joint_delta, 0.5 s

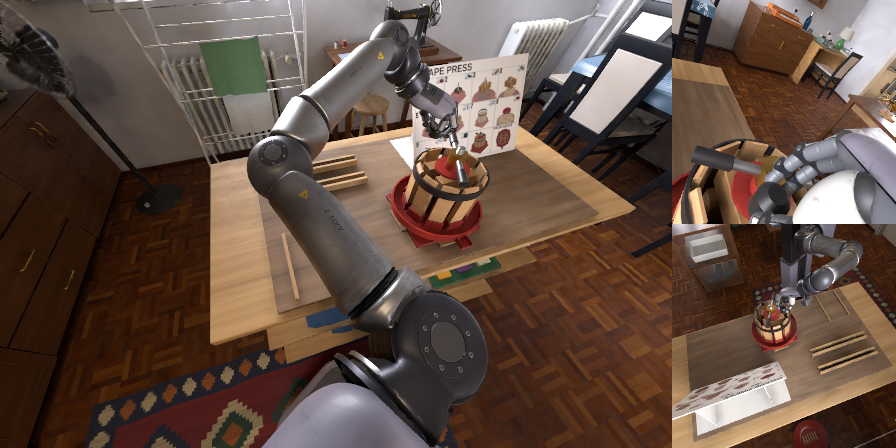R joints 103 0 -104 85 38 -80 87, 281 -557 260, -2 -35 -94, -98 -16 8, 19, tips 13 23 104, 21 55 105, 5 55 105, -9 36 47. Torso joints 690. Base. Head -46 53. Camera 103 -55 554, 42 -43 -80, -72 -70 0

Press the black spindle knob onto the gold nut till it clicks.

R504598470465470423566486t504533484i497482493m500483492r500500500 B500500500
